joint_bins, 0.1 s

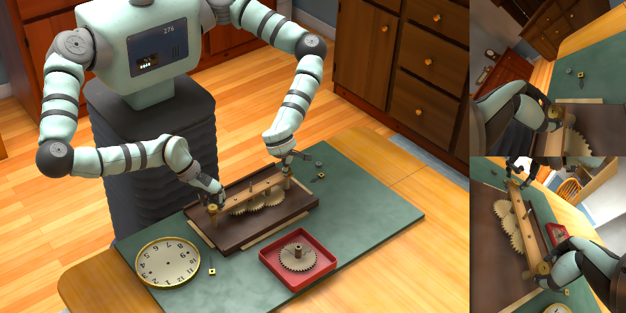R joints 60 47 -81 116 46 -66 80, 413 -59 105, 0 0 -100, 82 57 0, 18, tips 13 18 104, 13 62 106, 6 36 62. L joints 74 39 -89 85 136 -128 -118, 414 196 105, 0 -1 -100, 70 -71 0, 19, tips 13 -17 105, 13 -62 106, 5 -36 61. Torso joints 287. Base. Camera 1453 -682 1264, -64 43 -63, 58 81 -3

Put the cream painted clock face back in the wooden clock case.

133 134 129 133 136 131 122 60 128 128 128 128 128 128 128 128 128 135 130 126 131 137 127 133 62 128 128 128 128 128 128 128 128 128 128 128 128 128
